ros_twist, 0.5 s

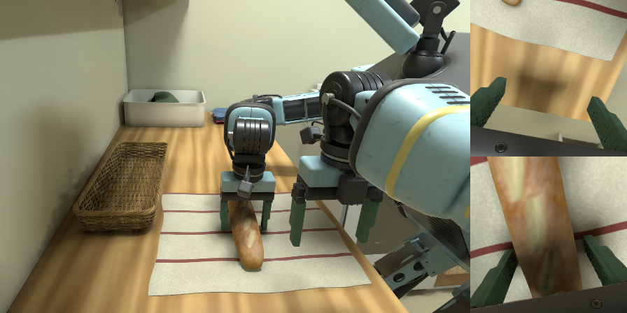R 477 -2 16, 0 -1 -100, 100 -1 0, 80. L 387 220 141, 0 0 -100, -100 -3 0, 97. Base. Camera 596 616 429, -13 -92 -37, -99 12 5

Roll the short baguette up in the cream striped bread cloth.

right_twist: {linear: {x: -0.023, y: -0.016, z: 0.092}, angular: {x: 0.00, y: 0.00, z: 0.00}}
right_gripper: {position: 0.076}
left_twist: {linear: {x: -0.050, y: -0.080, z: -0.069}, angular: {x: 0.00, y: 0.00, z: -0.03}}
left_gripper: {position: 0.076}
cmd_vel: {linear: {x: 0.000, y: 0.000}, angular: {z: 0.000}}
